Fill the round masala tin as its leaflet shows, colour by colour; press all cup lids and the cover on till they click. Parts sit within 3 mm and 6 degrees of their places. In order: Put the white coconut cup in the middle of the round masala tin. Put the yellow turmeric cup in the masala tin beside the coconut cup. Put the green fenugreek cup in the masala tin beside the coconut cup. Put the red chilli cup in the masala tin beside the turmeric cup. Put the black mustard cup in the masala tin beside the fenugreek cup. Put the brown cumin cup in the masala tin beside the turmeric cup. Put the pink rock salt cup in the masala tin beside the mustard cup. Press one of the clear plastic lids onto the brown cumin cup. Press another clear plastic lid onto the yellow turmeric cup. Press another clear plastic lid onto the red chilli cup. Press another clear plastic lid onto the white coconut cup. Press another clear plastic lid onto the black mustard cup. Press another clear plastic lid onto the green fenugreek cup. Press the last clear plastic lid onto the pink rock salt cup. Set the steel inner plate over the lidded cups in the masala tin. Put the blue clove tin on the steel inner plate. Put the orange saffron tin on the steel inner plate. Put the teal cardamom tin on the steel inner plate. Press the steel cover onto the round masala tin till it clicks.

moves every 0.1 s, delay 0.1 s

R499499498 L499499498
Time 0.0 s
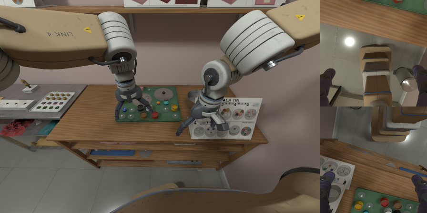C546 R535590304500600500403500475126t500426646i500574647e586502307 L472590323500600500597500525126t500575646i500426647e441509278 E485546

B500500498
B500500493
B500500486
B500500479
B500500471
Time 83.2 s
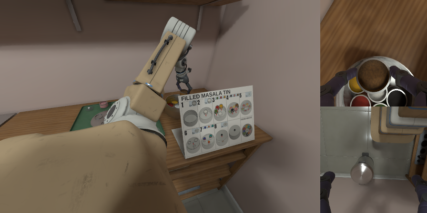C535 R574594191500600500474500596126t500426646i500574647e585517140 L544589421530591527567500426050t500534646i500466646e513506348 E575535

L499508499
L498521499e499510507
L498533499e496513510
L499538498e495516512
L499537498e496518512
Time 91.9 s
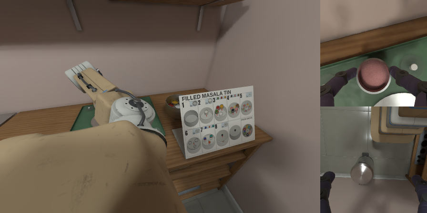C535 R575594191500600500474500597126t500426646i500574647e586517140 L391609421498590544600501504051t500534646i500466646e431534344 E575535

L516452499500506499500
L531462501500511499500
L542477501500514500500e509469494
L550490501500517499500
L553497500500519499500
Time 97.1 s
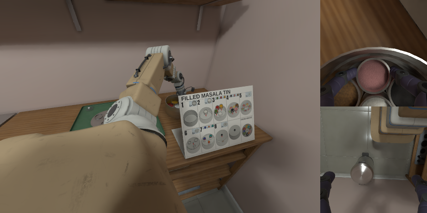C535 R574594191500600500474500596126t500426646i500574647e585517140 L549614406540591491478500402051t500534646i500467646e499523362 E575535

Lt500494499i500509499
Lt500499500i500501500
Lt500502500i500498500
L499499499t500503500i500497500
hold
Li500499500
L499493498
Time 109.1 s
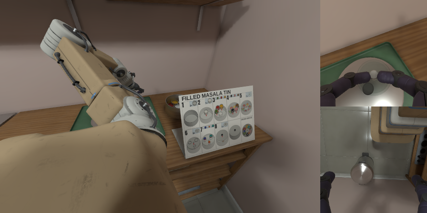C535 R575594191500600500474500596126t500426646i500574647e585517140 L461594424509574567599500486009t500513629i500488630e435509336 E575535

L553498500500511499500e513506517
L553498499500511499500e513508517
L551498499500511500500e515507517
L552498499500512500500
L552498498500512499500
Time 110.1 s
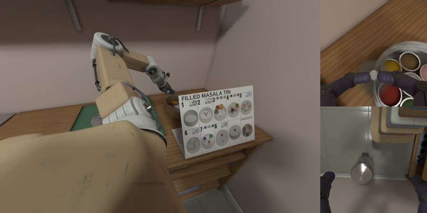C535 R575594191500600500474500596126t500426646i500574647e585517140 L519594424535574557585501447009t500513629i500488630e453516355 E575535

L545498496500510499500
L539497496501508500500
L528498496501506500500
L520498496500505499500
L509498498
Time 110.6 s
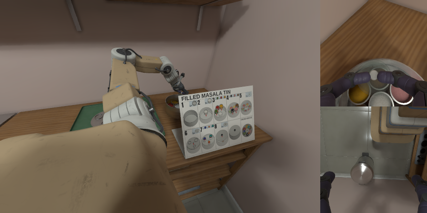C535 R575594191500600500474500596126t500426646i500574647e585517140 L542594422544574550575500434009t500513629i500488630e463528362 E575535

hold
hold
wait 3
L499497498
hold
hold
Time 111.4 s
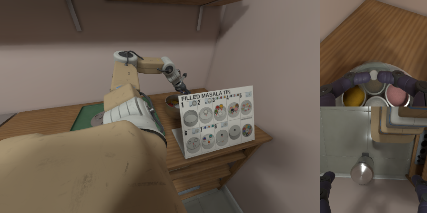C535 R575594191500600500474500597126t500426646i500574647e585517140 L544594422546574549573500432009t500513629i500488630e464529363 E575535

hold
L498507498
L497517497
L497526497
L498532498
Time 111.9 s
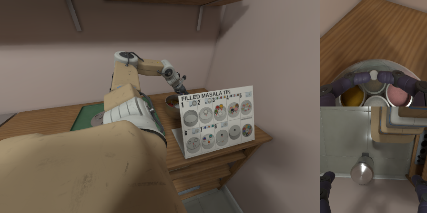C535 R575594191500600500474500596126t500426646i500574647e585517140 L544599421546574549573500432009t500513629i500488630e464530363 E575535

L499530499
L500524500501500501500
L500515499i500503499
L499509499
L499506500
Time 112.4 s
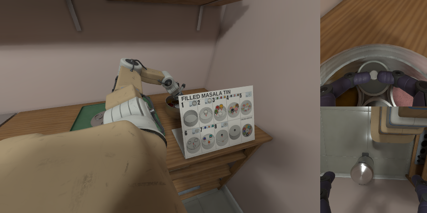C535 R575594191500600500474500596126t500426646i500574647e585517140 L544613421545574549573501432009t500513629i500488630e466537364 E575535

L500507500
L501510500i500504498
L501513501
Lt500497500i500506499
Li500507499
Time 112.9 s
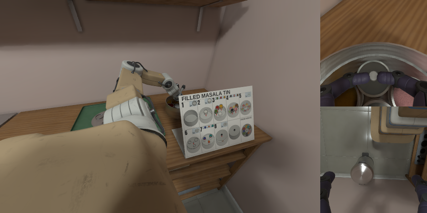C535 R575595192500600500474500596126t500426646i500574647e586517142 L545614423546574550574501432009t500513627i500487628e468539366 E575535

L499507500t500496500
L498502499i500508498
L498500498
L498499498
hold
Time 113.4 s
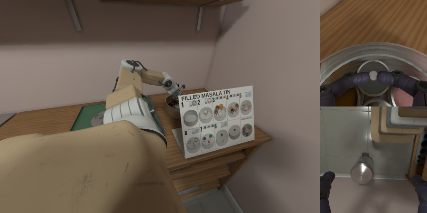C535 R575594191500600500474500597126t500426646i500574647e585517140 L544614422545574549573501432009t500513628i500487629e467538365 E575535

hold
L499497497
L500495497
hold
Lt500497499i500505498
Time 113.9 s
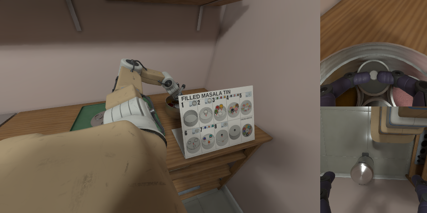C535 R575594191500600500474500596126t500426646i500574647e585517140 L544613421545574549573501432008t500513629i500488630e467537364 E575535

L499499498t500498499i500503499
L499500498
L499500498
hold
L499499499
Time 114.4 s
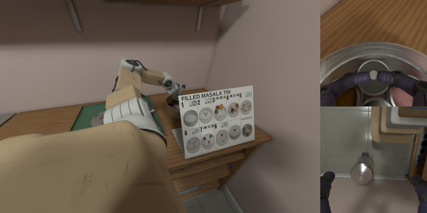C535 R575594191500600500474500597126t500426646i500574647e585517140 L544614421545574549573501432009t500513629i500488630e467537365 E575535

hold
Li500502499
Lt500499500i500501500
Lt500501500i500499500
Lt500504500i500497500
Lt500506500i500495500
Lt500508501i500492500
Lt500507502i500492501
Lt500506502i500493501
Li500495501
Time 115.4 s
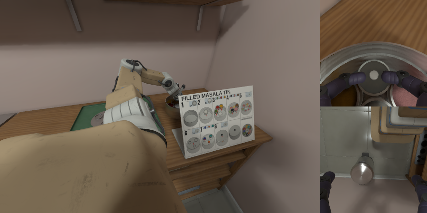C535 R575594191500600500474500596126t500426646i500574647e585517140 L544614421545574549573501432023t500520629i500480630e467537365 E575535

hold
L499497498i500498501
L499487498t500500501i500499500
L499474499t500496499i500504498
L496460499500499500500t500493498i500508497
L491453499499498500500t500493497i500509497
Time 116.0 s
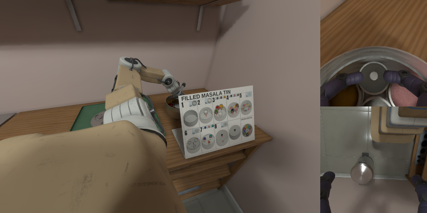C535 R575594191500600500474500596126t500426646i500574647e585517140 L544609421545574549573501432028t500522630i500477630e466535364 E575535

L475461499498494501500t500501500i500500501
L458476499497491503500t500504501i500497502e483474488
L449488500496489503500t500504502
L447495500495488503500
L447498500495488503500
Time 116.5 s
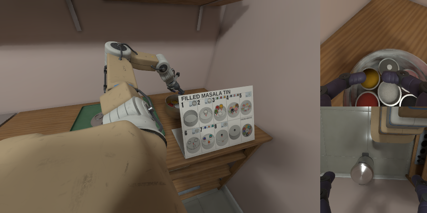C535 R575594191500600500474500596126t500426646i500574647e585517140 L529593421537577551581500441023t500520630i500481630e458520358 E575535

L446498500495487503500
L446498500495487503500
L447498500495488503500
L447498501495488502500
L446498501495488502500e487495489
